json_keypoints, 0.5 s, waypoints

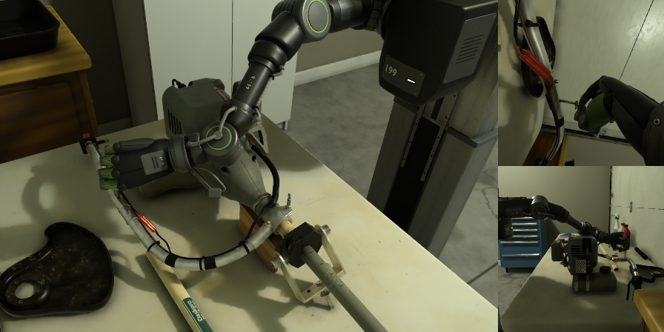R 738 -100 149, 44 -78 -45, 90 36 26, 0, tips 19 43 97, 22 56 95, 7 49 68, -12 46 61, -26 44 56. Camera 843 511 639, -43 -65 -62, -85 53 3
{"arm": {"points": [686.1, -6.2, 202.9, 729.4, -103.2, 146.3, 747.4, -96.1, 151.4], "thumb": [18.6, 42.6, 97.1], "index": [22.4, 56.0, 95.0], "middle": [6.5, 48.9, 68.4], "ring": [-11.7, 46.2, 61.5], "little": [-25.8, 43.8, 55.9]}}

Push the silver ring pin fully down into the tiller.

{"arm": {"points": [683.9, -6.7, 182.5, 726.3, -103.3, 124.6, 744.4, -96.2, 129.4], "thumb": [23.1, 62.9, 79.9], "index": [25.9, 39.7, 82.4], "middle": [6.5, 49.6, 65.6], "ring": [-11.6, 46.8, 58.0], "little": [-25.9, 44.7, 53.3]}}
